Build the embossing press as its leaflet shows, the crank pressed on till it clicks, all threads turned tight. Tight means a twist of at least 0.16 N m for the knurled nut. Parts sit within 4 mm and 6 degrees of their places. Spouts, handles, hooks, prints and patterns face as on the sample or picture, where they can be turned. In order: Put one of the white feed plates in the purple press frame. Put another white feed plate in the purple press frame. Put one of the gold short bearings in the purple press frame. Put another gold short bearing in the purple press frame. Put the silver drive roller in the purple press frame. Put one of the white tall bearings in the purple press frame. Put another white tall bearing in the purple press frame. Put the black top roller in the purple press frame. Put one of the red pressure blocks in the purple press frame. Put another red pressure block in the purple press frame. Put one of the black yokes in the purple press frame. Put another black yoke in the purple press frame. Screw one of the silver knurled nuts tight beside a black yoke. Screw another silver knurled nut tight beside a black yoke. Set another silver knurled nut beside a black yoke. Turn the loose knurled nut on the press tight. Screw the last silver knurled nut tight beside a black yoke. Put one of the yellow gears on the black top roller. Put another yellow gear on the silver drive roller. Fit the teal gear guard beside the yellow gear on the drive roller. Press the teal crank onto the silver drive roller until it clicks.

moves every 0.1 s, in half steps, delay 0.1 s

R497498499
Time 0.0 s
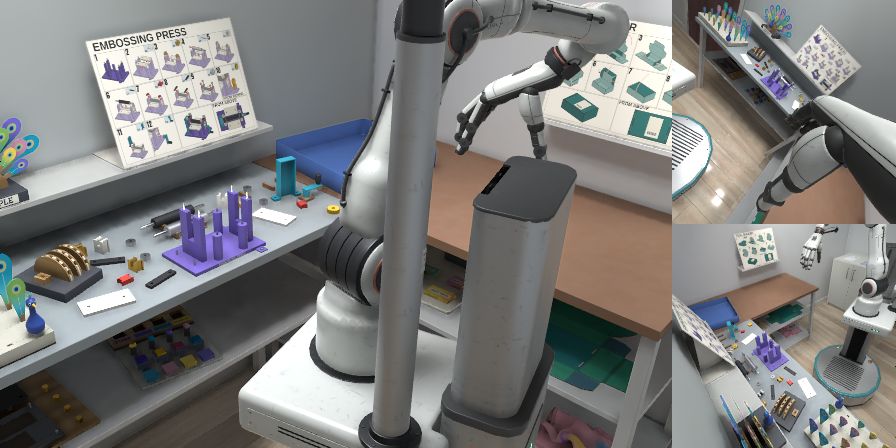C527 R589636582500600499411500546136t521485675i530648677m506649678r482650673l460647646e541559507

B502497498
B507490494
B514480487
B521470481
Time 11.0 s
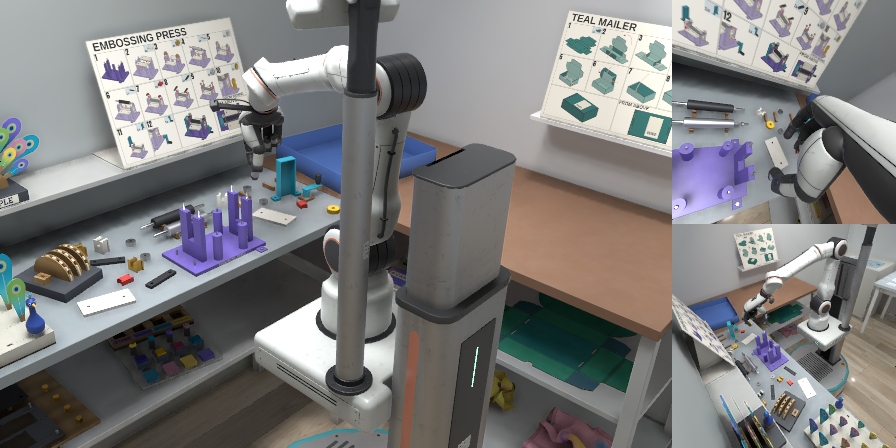C527 R456682664500600500480500598040t521524669i521609671m509562606r485557594l469556585e530594552

R537558538501538508500
R547572545501544508500
R551578549502550510500
R550580548504550509500
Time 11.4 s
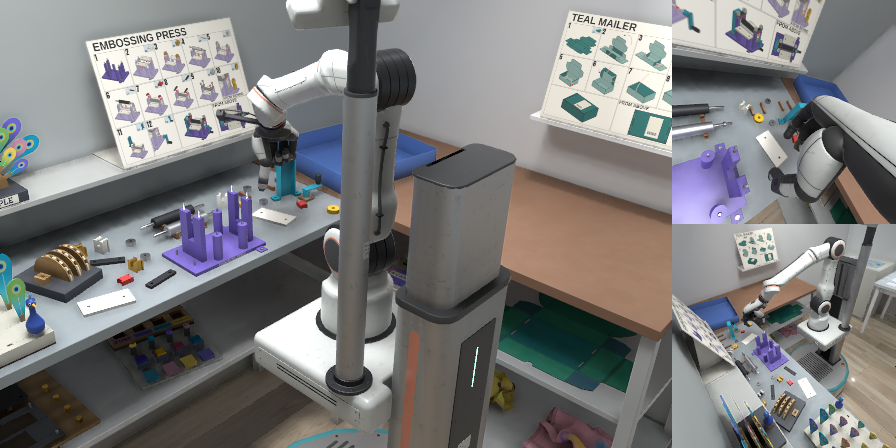C527 R464694671494600500506501600040t521524669i521609671m509562606r485557594l469556585e525593558

R547576545505548506500
R536566541504540505500
R523554531504530505500
R509534520503518503500
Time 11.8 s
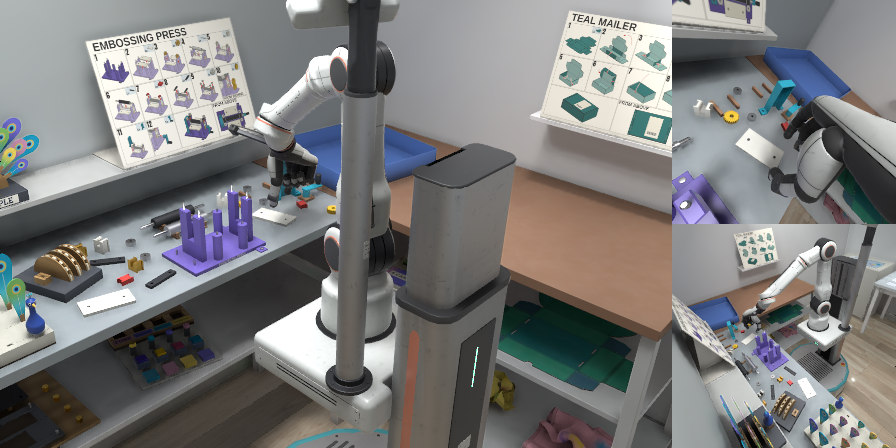C527 R473710681488599504539501592040t521524669i521609671m509562606r485557594l469556585e517592570

R500518509
R497504503504502498500
hold
hold
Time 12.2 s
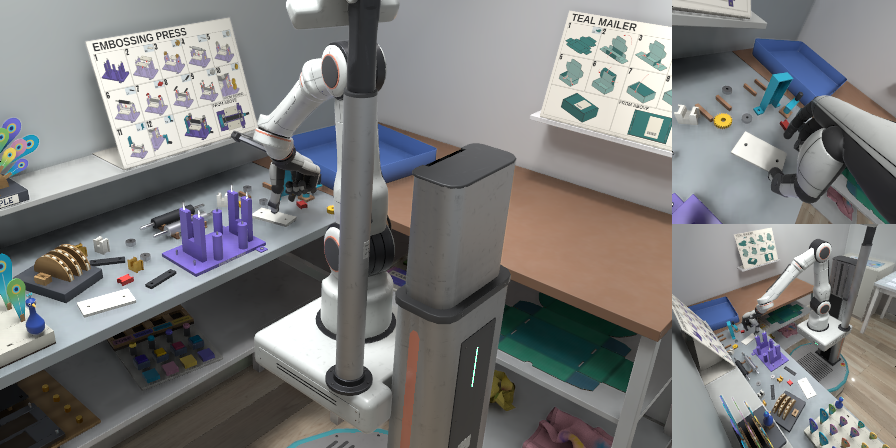C527 R473715684487599506546500589040t521524669i521609671m509562606r485557594l469556585e514593575

hold
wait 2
R499498498
hold
hold
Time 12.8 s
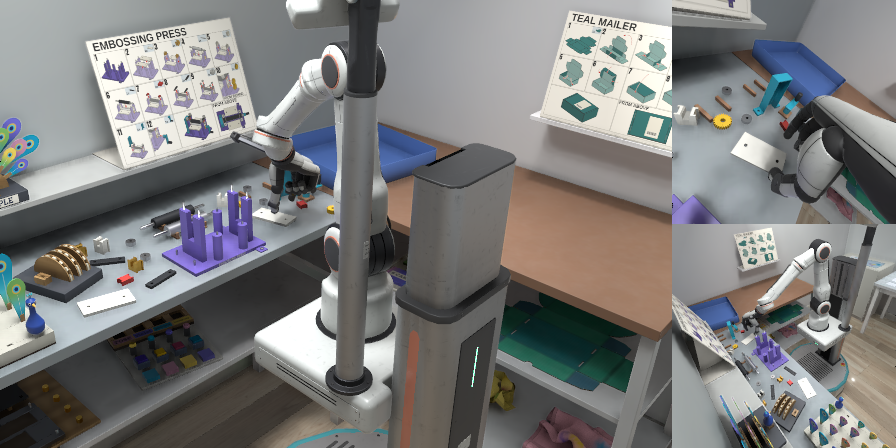C527 R473715684488599507546500589040t521524669i521609671m509562606r485557594l469556585e514593575

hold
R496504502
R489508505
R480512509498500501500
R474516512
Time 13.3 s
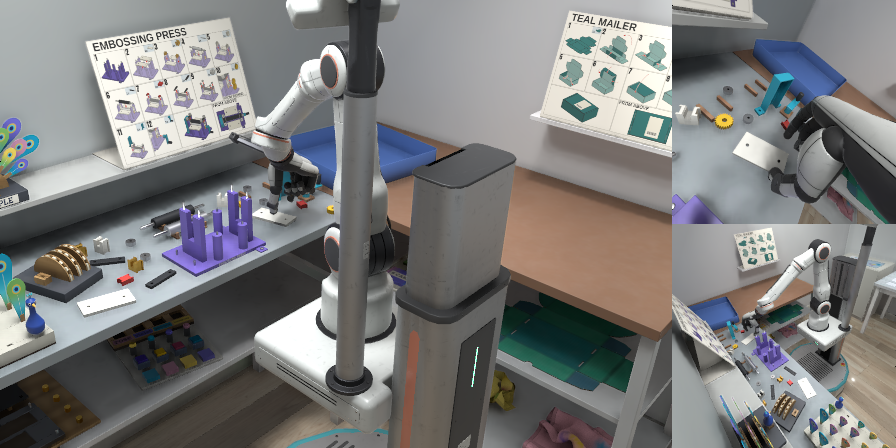C527 R472716684488599507546500589040t521524669i521609671m509562606r485557594l469556585e513593576

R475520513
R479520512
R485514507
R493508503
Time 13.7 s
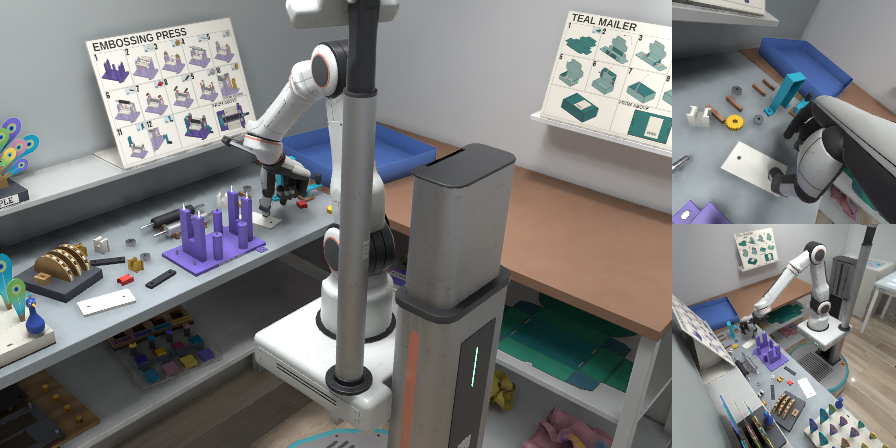C527 R467720687488599506546501589040t521524669i521609671m509562606r485557594l469556585e509595582

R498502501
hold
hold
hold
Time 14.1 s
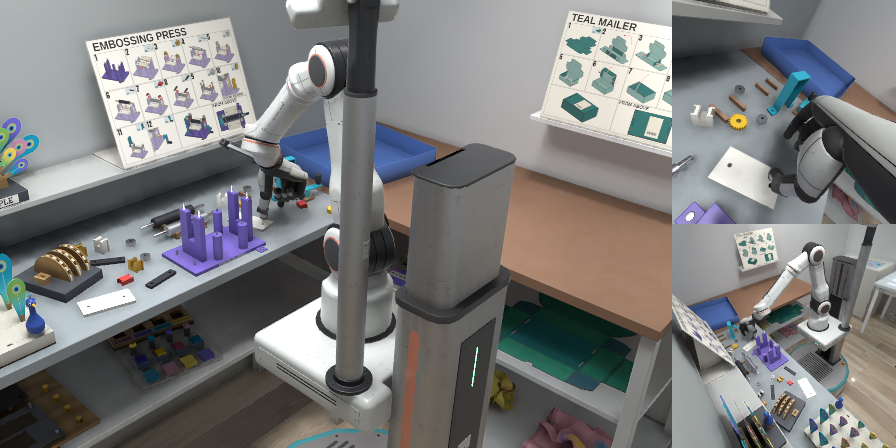C527 R466721687487599506546500589040t521524669i521609671m509562606r485557594l469556585e508595584

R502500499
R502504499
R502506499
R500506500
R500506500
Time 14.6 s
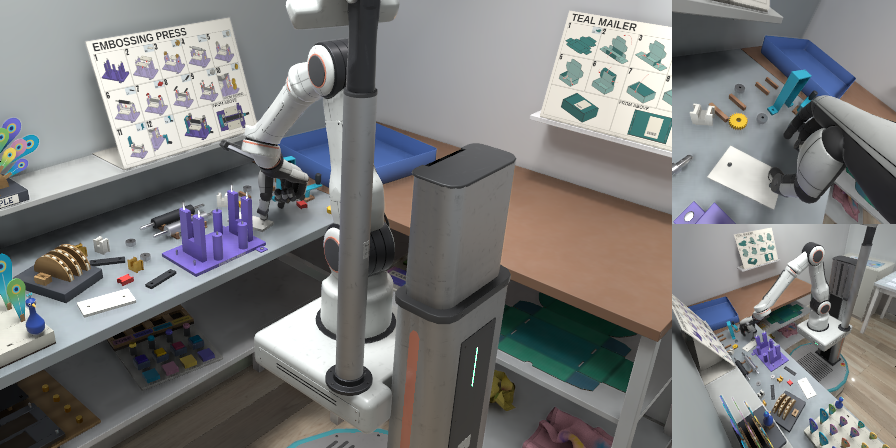C527 R466722687487599506546501589040t521524669i521609671m509562606r485557594l469556585e508595584

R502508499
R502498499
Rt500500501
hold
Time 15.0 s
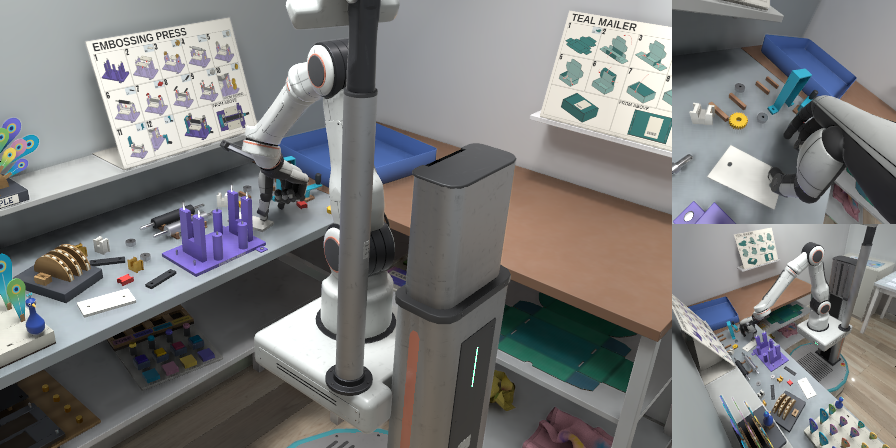C527 R466723687487599506546501589040t521524669i521609671m509562606r485557594l469556585e508595584

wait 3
R501500497
hold
R502496499
R504490498
R510482493
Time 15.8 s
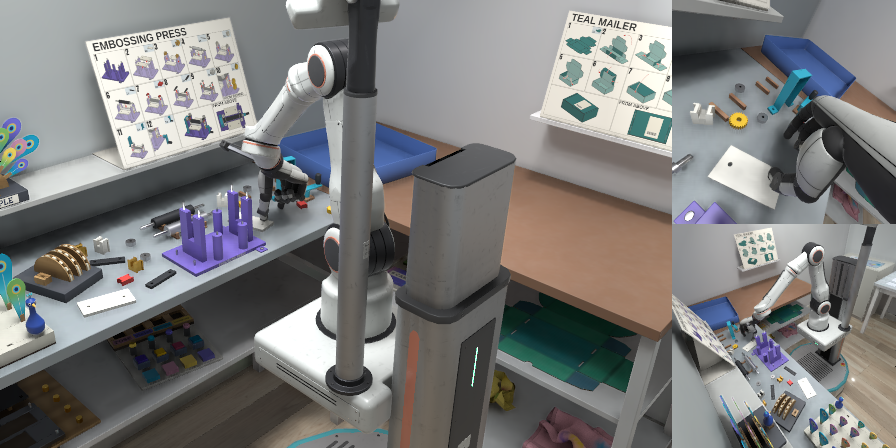C527 R466723687487599506546501589040t521524670i521609671m509562606r485557594l469556585e508595584

R519476489
R528472485
R533474481501500497500
R526480484
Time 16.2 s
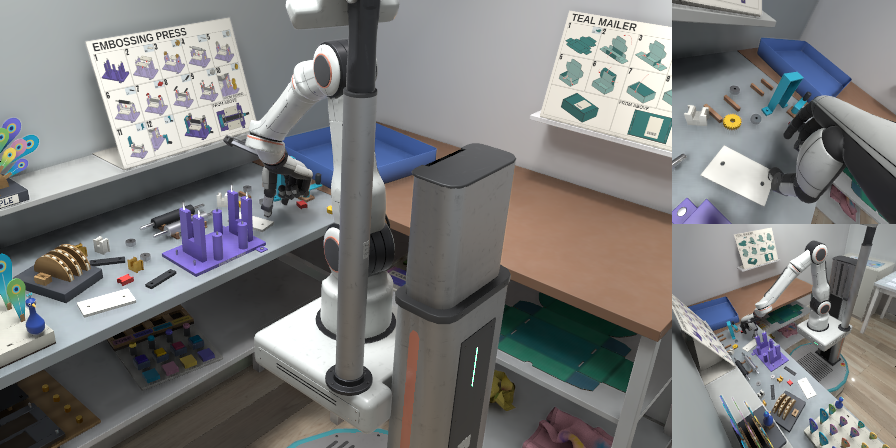C527 R469718685487599506546500589040t521524670i521609671m509562606r485557594l469556585e511594579

R517488490
R509494496
hold
hold
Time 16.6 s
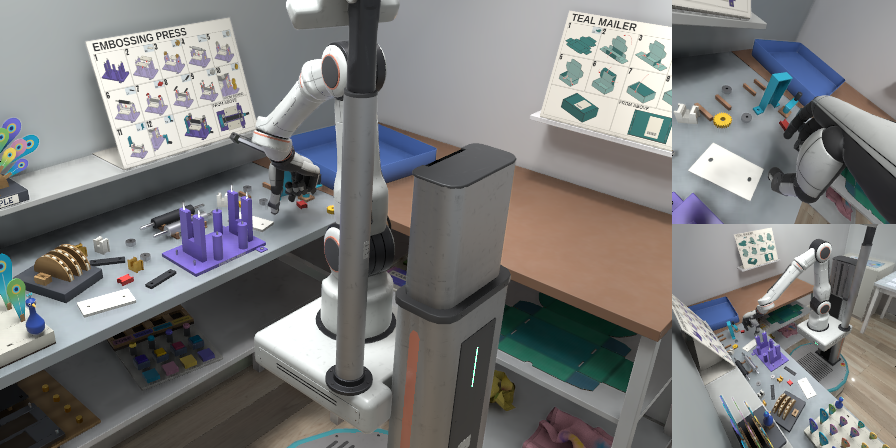C527 R474715683488599507546499589040t521524670i521609671m509562606r485557594l469556585e514593575

hold
R491502500t500497505i500503507
R478504499500502500500t498492507i500505507
R461506500t501493505i500506505
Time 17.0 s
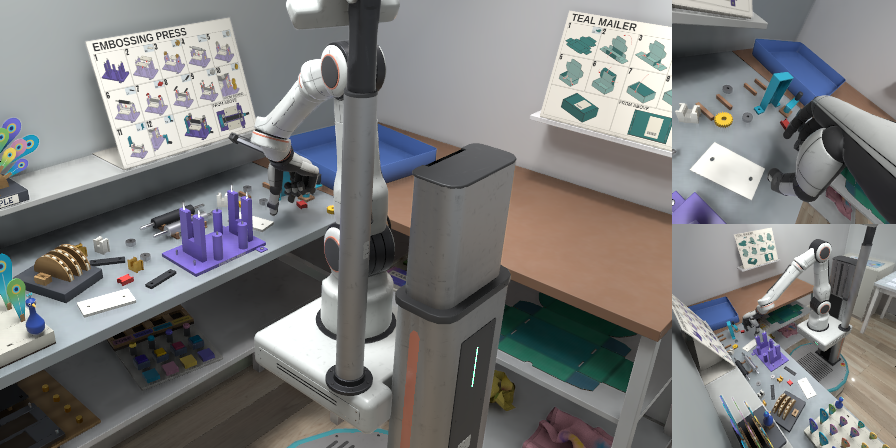C527 R472716683488599507546499589044t521521673i521612676m509562606r485557594l469556585e514593575

R447506500501502502500t501496502
R445508499t504499500
R445508499499500503500t502499500
R453512497t499500500
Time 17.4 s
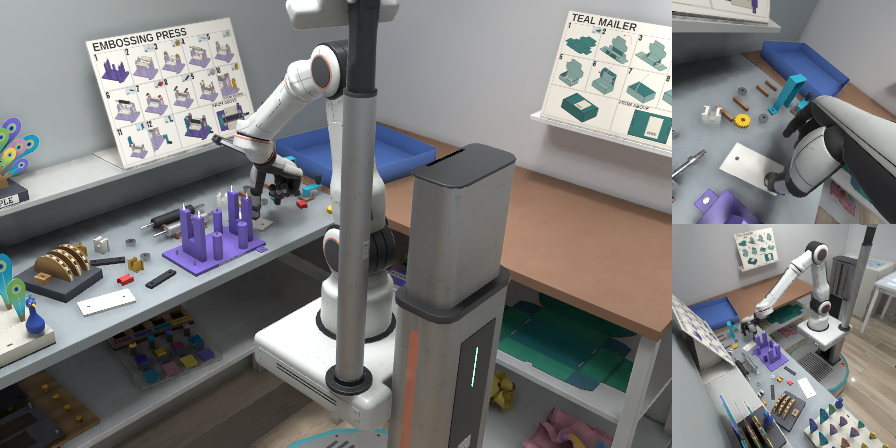C527 R461717683488599507548499588052t523516677i521617678m509562606r485557594l469556585e509594580

R463514495
R478516495
R493518494
R500514496
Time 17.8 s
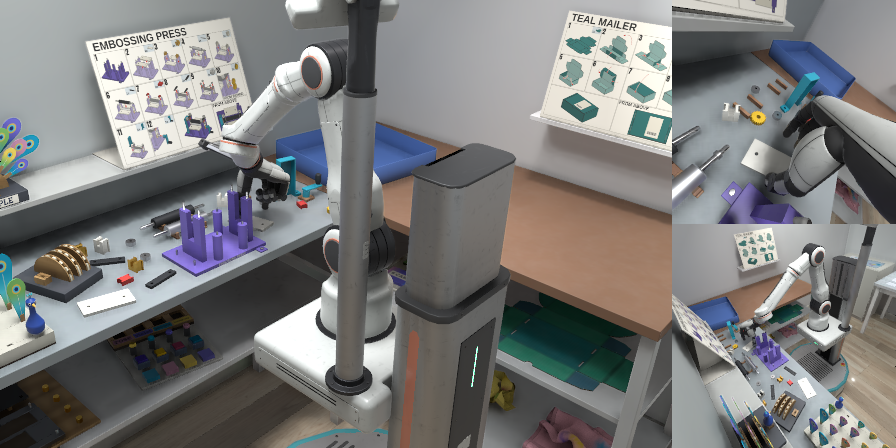C527 R454721682488599507548500588052t522516677i521617678m509562606r485557594l469556585e505596583

R501508497
R503502503500502500500
R505500506
R508500512500500500500
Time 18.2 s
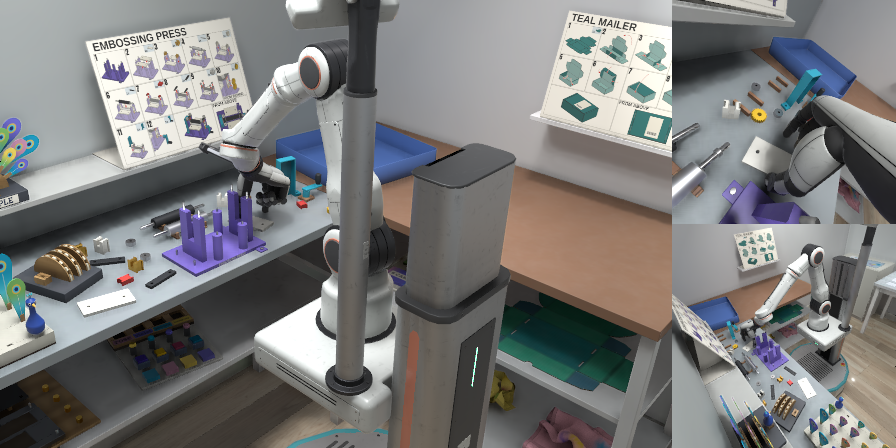C527 R454723682488599507549500587052t521516677i521617678m509562606r485557594l469556585e504596584

R511498515
R512498517
R509498516
R508498512
